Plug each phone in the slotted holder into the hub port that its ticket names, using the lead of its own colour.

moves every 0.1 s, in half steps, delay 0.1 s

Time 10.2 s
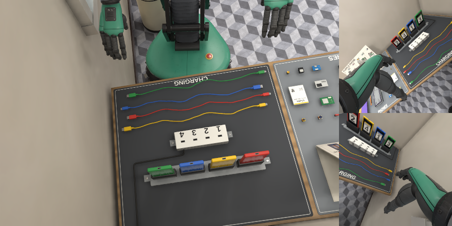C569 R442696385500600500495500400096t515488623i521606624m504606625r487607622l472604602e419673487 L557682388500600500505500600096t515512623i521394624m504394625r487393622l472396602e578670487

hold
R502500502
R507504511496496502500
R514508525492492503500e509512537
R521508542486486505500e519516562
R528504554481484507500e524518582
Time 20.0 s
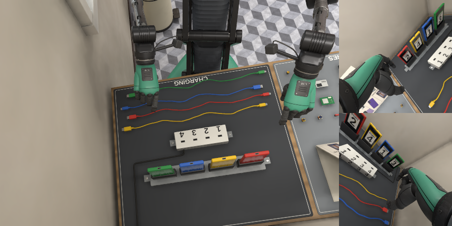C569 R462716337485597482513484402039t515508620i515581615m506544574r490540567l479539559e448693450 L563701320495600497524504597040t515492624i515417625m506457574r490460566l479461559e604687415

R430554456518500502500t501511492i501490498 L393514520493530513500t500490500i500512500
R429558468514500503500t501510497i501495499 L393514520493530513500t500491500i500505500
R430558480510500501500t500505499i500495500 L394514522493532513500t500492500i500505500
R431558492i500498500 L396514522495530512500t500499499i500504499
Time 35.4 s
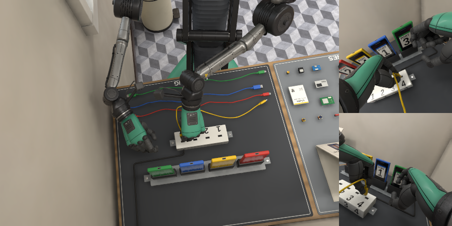C569 R466729303554578468519452415016t517525607i517568607m507543574r490540566l478539559e446690419 L489734311479598496482500598000t515463625i516444626m506455563r490457556l478458551e563685392

L499502494
R500500500
hold
hold
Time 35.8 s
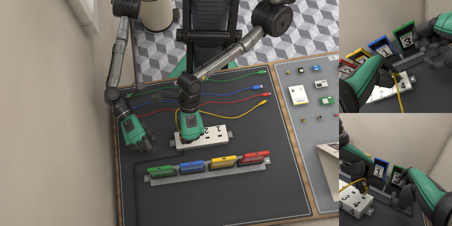C569 R465729303552578465518449416016t517525607i517568607m507543574r490540566l478539559e445690420 L489735310480598495479500598000t515463625i516444626m506455563r490457556l478458551e562683389

hold
hold
hold
hold
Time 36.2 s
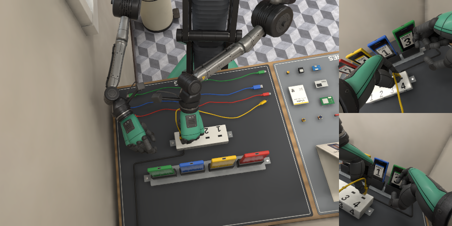C569 R465729302552578465518449416016t517525607i517568607m507543574r490540566l478539559e445690420 L489735310480598495480500598000t515463625i516444626m506455563r490457556l478458551e562683389

hold
hold
hold
hold
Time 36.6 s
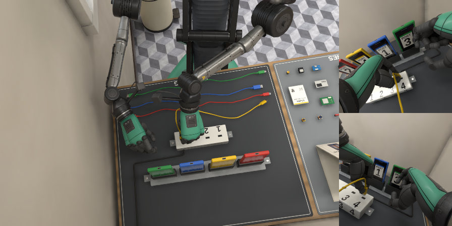C569 R465729302552578465518449416016t517525607i517568607m507543574r490540566l478539559e445690420 L489735310480598495480500598000t515463625i516444626m506455563r490457556l478458551e562683389

hold
hold
hold
hold
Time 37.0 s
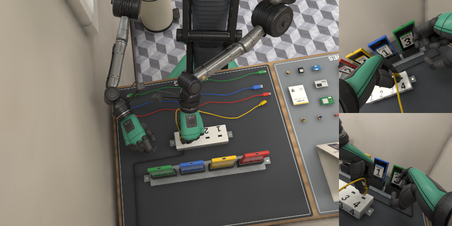C569 R465729302552578465518449416016t517525607i517568607m507543574r490540566l478539559e445690420 L489735310480598495480500598000t515463625i516444626m506455563r490457556l478458551e562683389

hold
hold
hold
hold
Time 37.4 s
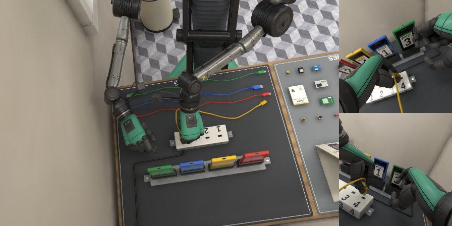C569 R465729302552578465518449416016t517525607i517568607m507543574r490540566l478539559e445690420 L489735310480598495480500598000t515463625i516444626m506455563r490457556l478458551e562683389

hold
L502504500500500502500
L502508498501502506500
L504512498501502508500
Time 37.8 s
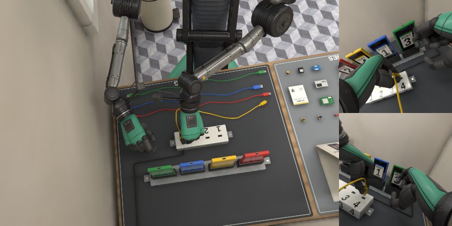C569 R465729302552578465518449416016t517525607i517568607m507543574r490540566l478539559e445690420 L489735310479598495480500598000t515463625i516444626m506455563r490457556l478458551e562683389

L504512498501504508500
L502510500
L502506500
L500504502500496500500
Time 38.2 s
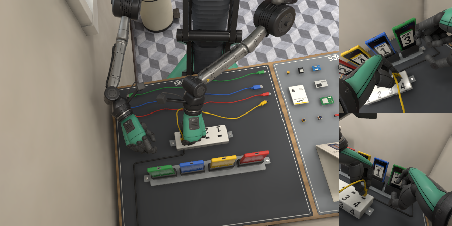C569 R465729302552578465518450416016t517525607i517568607m507543574r490540566l478539559e445690420 L489738310475597496482499598000t515463625i516444626m506455563r490457556l478458551e564684390

L502504502
L500504502500502500500
L500504502500508500500
L498504500
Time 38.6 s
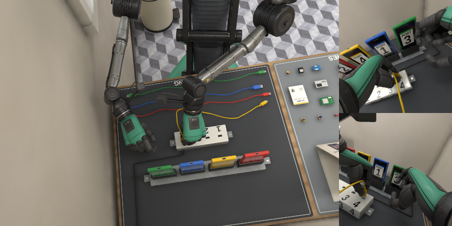C569 R465729303552578465518449416016t517525607i517568607m507543574r490540566l478539559e445690420 L489738310475597496482499598000t515463625i516444626m506455563r490457556l478458551e563684390

L500506500
L500506500500496500500
L502508500500492500500
L502508502
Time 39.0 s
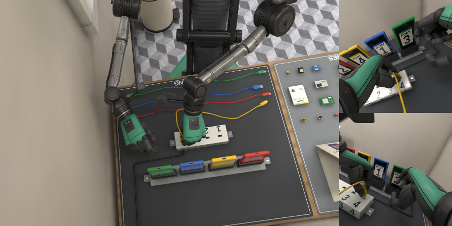C569 R465729303552578465518449416016t517525607i517568607m507543574r490540566l478539559e445690420 L489739310475597496483499599000t515463625i516445626m506455563r490457556l478458551e564684390

L502510502502500500500
L502510502
hold
hold
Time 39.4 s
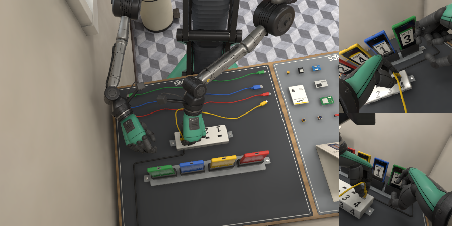C569 R465729303552578465518449416016t517525607i517568607m507543574r490540566l478539559e445690420 L489739310474596496481499598000t515463625i516445626m506455563r490457556l478458551e563684390

hold
hold
hold
hold
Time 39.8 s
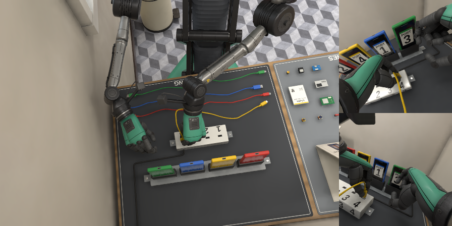C569 R465729303552578465518449416016t517525607i517568607m507543574r490540566l478539559e445690420 L489739310474596496481499598000t515463625i516445626m506455563r490457556l478458551e563684390

hold
hold
hold
hold
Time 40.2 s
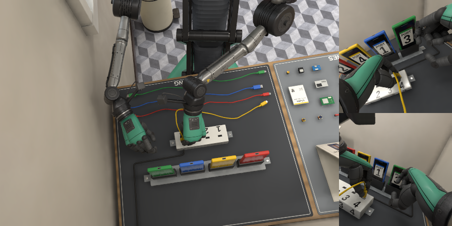C569 R465729303552578465518449416016t517525607i517568607m507543574r490540566l478539559e445690420 L489739310474596496481499598000t515463625i516445626m506455563r490457556l478458551e563684390

L504512502
L504518502t503482493i503518493m500500501r500501501l500500501
L504520504500504500500t504473488i505526488
L504524504502508502500t504472487i505528486
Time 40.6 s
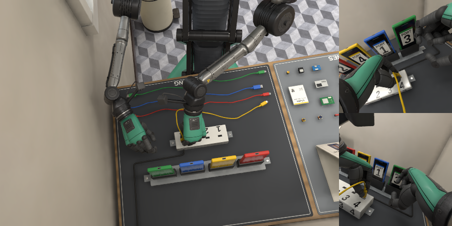C569 R465729303552578465518449416016t517525607i517568607m507543574r490540566l478539559e445690420 L489740310474596496482499598000t516462624i516445626m506455564r490457556l478458551e563684390

L504526504m500500499r500499500
L504528504502502500500r500499499
L504526504502496500500
L504526504504492498500
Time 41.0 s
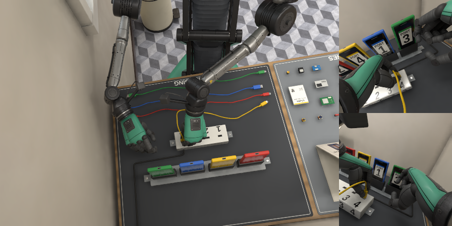C569 R466729303552578465518449416016t517525607i517568607m507543574r490540566l478539559e445690420 L490740310472596496485500599000t517461624i517444626m506455563r490457556l478458551e565684391

R500500498 L502518504
L504518504502500498500
hold
hold
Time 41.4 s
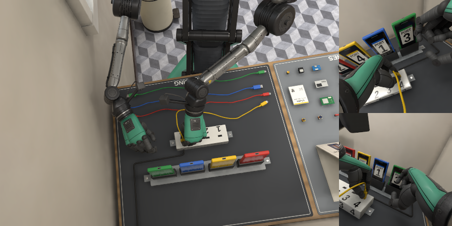C569 R466729303552578465518449416016t517525607i517568607m507543574r490540566l478539559e445690420 L489741310472596496483499599000t517461624i517445626m506455563r490457556l478458551e564685391

L502516504
L502512502
L500506500
L500502500
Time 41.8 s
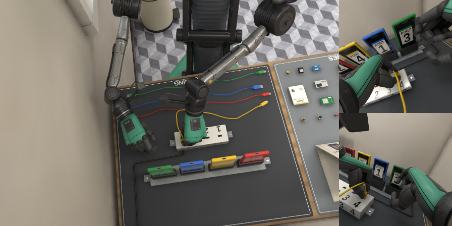C569 R466729303552578465518449416016t517525607i517568607m507543574r490540566l478539559e445690420 L489741310472596496483499599000t517461624i517445626m506455563r490457556l478458551e564685391

L500498498
L500496498
hold
hold
hold
